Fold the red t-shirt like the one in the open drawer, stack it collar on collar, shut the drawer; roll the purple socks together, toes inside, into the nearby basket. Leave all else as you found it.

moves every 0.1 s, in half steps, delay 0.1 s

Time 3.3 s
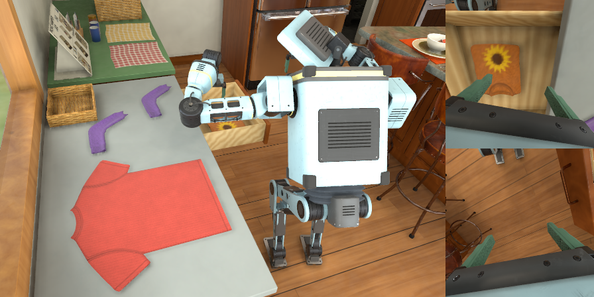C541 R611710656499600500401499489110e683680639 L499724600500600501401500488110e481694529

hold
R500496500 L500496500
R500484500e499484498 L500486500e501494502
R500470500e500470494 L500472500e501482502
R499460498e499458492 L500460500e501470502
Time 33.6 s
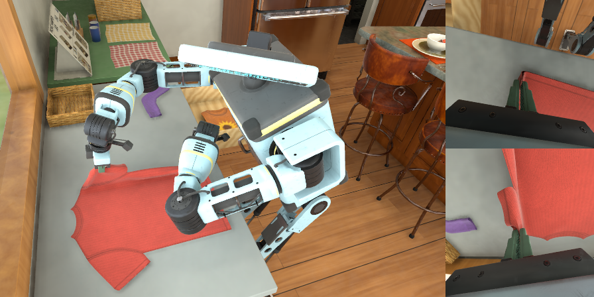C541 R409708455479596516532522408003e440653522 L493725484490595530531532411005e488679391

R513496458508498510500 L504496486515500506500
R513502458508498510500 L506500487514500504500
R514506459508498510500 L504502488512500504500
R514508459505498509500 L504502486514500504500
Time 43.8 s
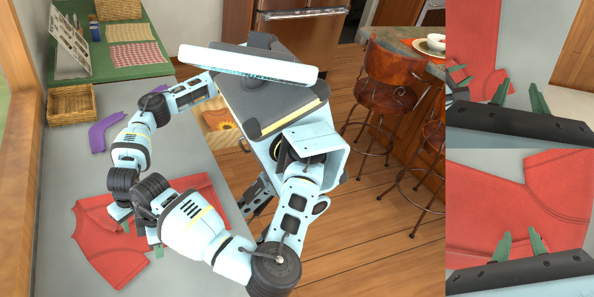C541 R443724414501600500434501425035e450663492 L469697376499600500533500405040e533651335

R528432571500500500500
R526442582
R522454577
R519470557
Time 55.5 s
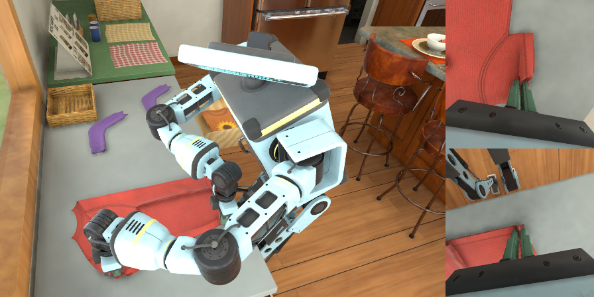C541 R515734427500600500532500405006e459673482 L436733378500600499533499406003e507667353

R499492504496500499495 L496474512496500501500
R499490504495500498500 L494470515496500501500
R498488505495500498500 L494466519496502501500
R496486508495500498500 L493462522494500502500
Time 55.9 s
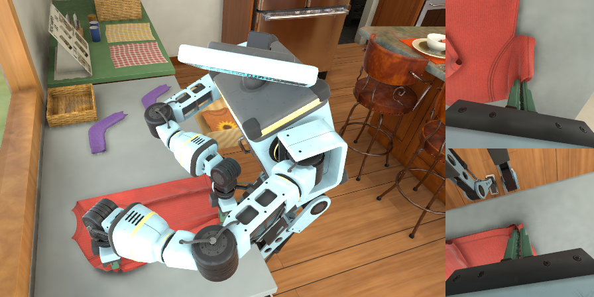C541 R514732428502600496532496405004e457672484 L435726381499600497532497405004e506664354

R497486510493500498500 L491462524492500503500
R497488510490500497500 L489462529492500503500
R497488510490500497500 L490464533492500503500e481476517
R498488511490500497500 L488468534492500503500e479476520
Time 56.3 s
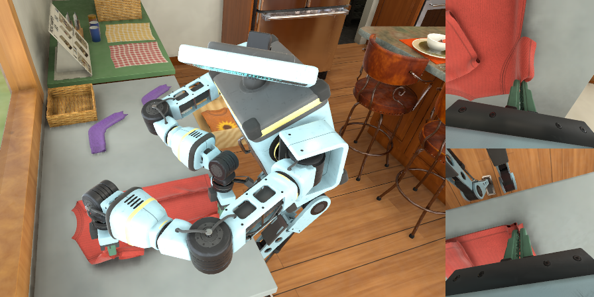C541 R513729430504599490532489406004e454672488 L433718388497600491533493406003e502660357

R498490511490500497500 L488470534491502503500
R498490511490500495500 L487472536491502503500
R496490512488500496500 L486474539491502503500
R496492512488500496500 L486478541491500503500
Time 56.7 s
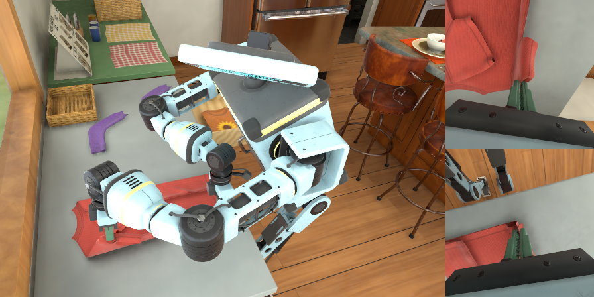C541 R513726433506598482532481407004e451672494 L430711396495599484532487406003e497656362

R496492512488500496500 L486480541489500504500
R496492512488500496500 L486482541489502504500
R496494514488500496500 L484488541489502504500
R496494514488500496500 L485490543488502502500
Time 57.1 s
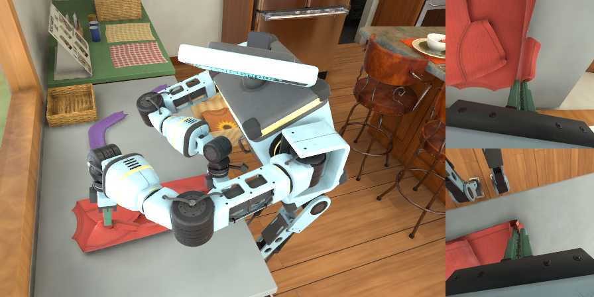C541 R512725435509596473531471409004e448673502 L427707405492597476532480407003e492654370

R496498514486500496500 L486496545489502504500e477488544
R496500514486500496500 L487502542489502504500
R496502514488500496500 L486506541489502504500
R496502512487500494500 L486510541491502503500
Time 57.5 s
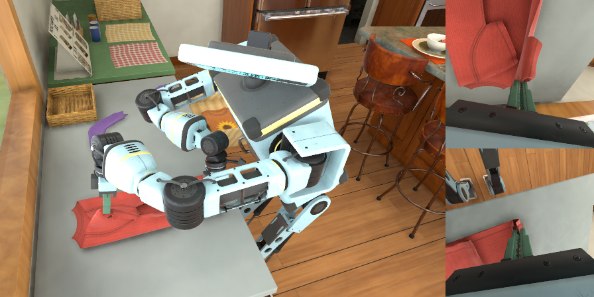C541 R511724438512592464530462413004e446675510 L423707414489594468531473409003e487652381

R496504512488500496500 L485512543491502503500
R496504514488500496500 L487516542489502504500
R498504513488500496500 L488518538489502504500
R496506512488500496500 L487520536491502503500
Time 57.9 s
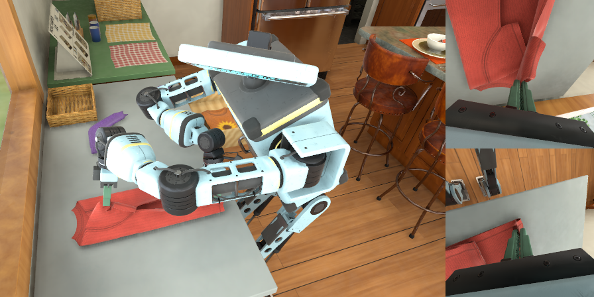C541 R510725441515588455528453417004e445679519 L420711423486591461531466411003e483654391

R495506510490500497500 L487522536492502503500
R498506511490500497500 L489526535492502503500
R498506511490500497500 L489528531492502503500
R499508509490500497500 L491530529492502503500
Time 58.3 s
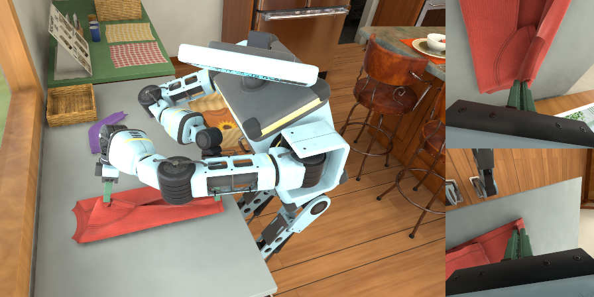C541 R509726444517584449527446420004e445681528 L418716431484588456530461413003e481657402

R499508509492500496500 L490530527492502503500
R498508507492500496500 L492530526494502502500e499512540
R498508505493500498500 L494528521494502502500e500510536
R498508505496500499500 L495526516496502501500
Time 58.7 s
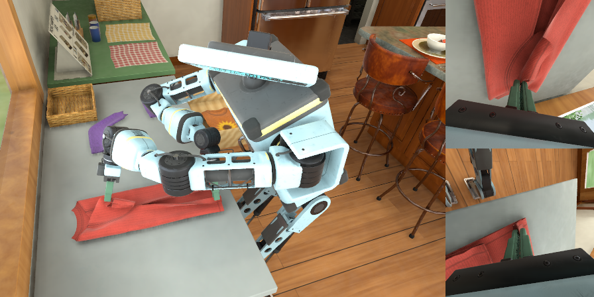C541 R508728445519581444526441424004e446684534 L416723436482586451530457414003e481661411

R499506504497500499500 L496524512496502501500
R499504503497500499500 L496520508
R501504502497500499500 L498514507
L499510504
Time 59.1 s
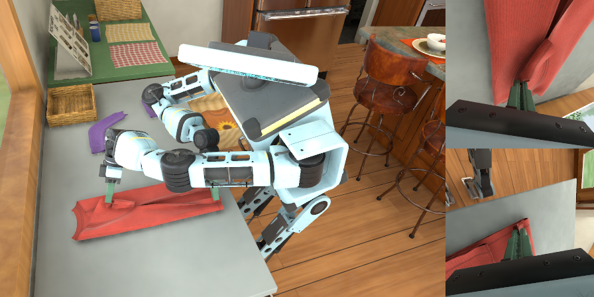C541 R508729446520579442525439425004e447685537 L415727438482585450529456415003e481664416

hold
L500502500
R498500501
hold
R500500500
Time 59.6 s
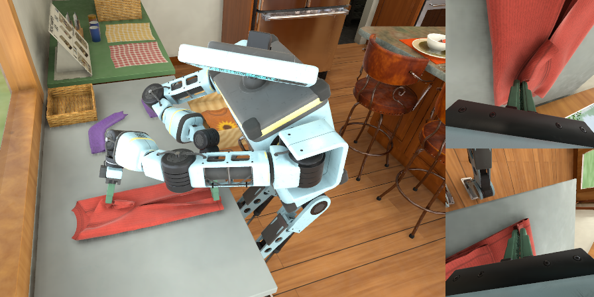C541 R508730446520579442525439425004e447685537 L415728439482585450529456415003e481664416

R500500500500500500514 L500498500500500500516
R499496503503500501512 L502496493
R496494506506498504516 L504494486500500500524
R496494506516498505500 L505492484
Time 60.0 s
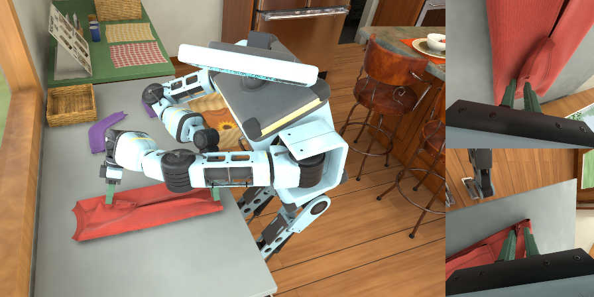C541 R508729447519580443526440424016e446684536 L415727438481585450529456415026e481664414

R498496505526500508522 L506492485500500500507
R497498503529500511500 L505496490
R498498501531500511500 L502496493
R500500500531500511500e497464423 L500492500502496499500
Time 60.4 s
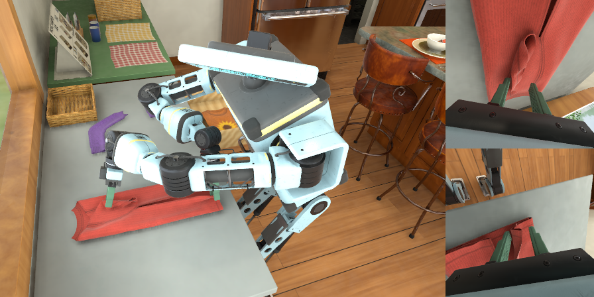C541 R507728448514590460530457415038e444677522 L416726435481585450529456415040e481663410

R499502498531500511500 L499488503504492499500
R501504496531500511500 L498480505506486500500
R501504496529500511503 L496472508508482499500
R501506496529500511500 L496472508510480499500
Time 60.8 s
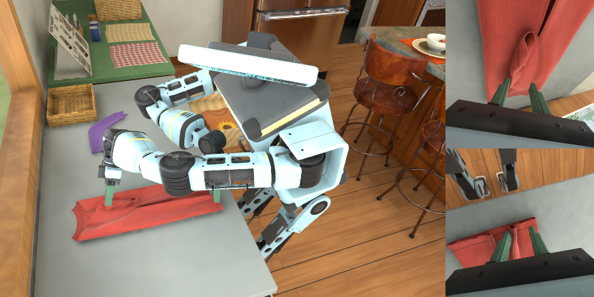C541 R507729447506598482532481407038e446671506 L416723436486587452536459416040e481661412

R501506497531500511500 L498476505510478499500
R500504500531500511500 L501484502511478501500
R499504503529500509500 L503492501511478501500
R498502505527500510500 L503496497511478501500
